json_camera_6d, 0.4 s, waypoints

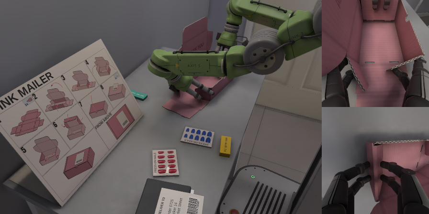R 261 -180 1179, -20 90 40, -58 22 -78, 20, tips 19 -18 145, 18 18 144, -18 19 145, -18 -17 144. L 114 -69 1064, 44 27 86, 77 38 -52, 126, tips 19 93 137, 18 -57 147, -18 -47 148, -18 52 146. Base. Camera 612, 0 -80 -60
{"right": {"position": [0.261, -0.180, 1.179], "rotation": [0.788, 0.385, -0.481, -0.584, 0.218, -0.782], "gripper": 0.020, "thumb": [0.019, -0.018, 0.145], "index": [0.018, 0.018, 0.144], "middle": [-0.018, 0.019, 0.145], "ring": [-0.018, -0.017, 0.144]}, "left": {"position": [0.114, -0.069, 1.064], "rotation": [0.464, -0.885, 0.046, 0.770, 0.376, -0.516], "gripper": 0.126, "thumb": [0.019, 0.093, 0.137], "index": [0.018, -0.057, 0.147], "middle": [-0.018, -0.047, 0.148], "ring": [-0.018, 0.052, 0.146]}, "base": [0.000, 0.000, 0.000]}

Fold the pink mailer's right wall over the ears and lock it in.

{"right": {"position": [0.260, -0.172, 1.182], "rotation": [0.789, 0.399, -0.467, -0.599, 0.329, -0.730], "gripper": 0.015, "thumb": [0.019, -0.017, 0.144], "index": [0.018, 0.016, 0.144], "middle": [-0.018, 0.017, 0.145], "ring": [-0.018, -0.014, 0.144]}, "left": {"position": [0.122, -0.058, 1.073], "rotation": [0.465, -0.884, 0.041, 0.770, 0.382, -0.511], "gripper": 0.119, "thumb": [0.021, 0.090, 0.139], "index": [0.018, -0.049, 0.148], "middle": [-0.017, -0.045, 0.149], "ring": [-0.018, 0.046, 0.147]}, "base": [0.000, 0.000, 0.000]}
